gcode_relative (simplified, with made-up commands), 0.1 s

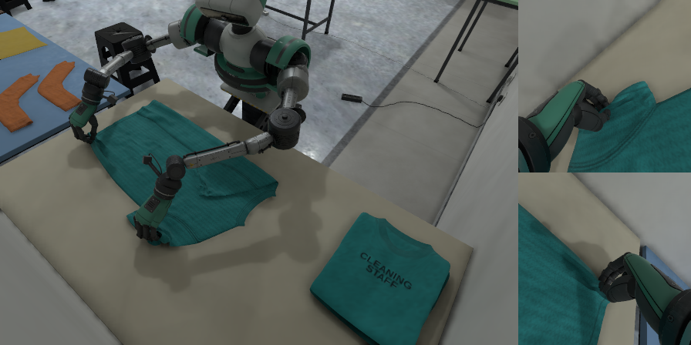R 632 -256 28, 0 -1 -100, 100 -1 0, 0, tips 16 46 121, 21 59 125, 4 55 124, -12 52 122, -28 54 109. L 739 199 14, 5 -1 -100, -100 0 -5, 0, tips 17 -45 120, 21 -60 124, 4 -60 124, -13 -59 121, -28 -61 109. Base. Camera 960 727 852, -54 -38 -75, -61 79 5

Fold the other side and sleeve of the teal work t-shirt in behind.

T2 G91 G1 X-0.7 Y0.0 Z-0.3
T2 M100 (index) -0.2 1.2 -0.1
